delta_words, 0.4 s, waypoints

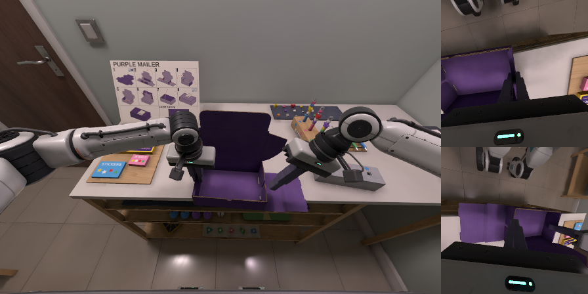R 163 437 236, -43 90 -4, -90 -43 8, 0. L -80 492 294, 0 99 11, -100 -1 8, 9. Base. Head 0 48. Camera 1327, 0 74 67, 100 0 0

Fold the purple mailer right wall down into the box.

R right 90 down 20 near 20 tipaway 0 open 1 L right 1 down 2 tipnear 1 close 9 B500500500 E499500
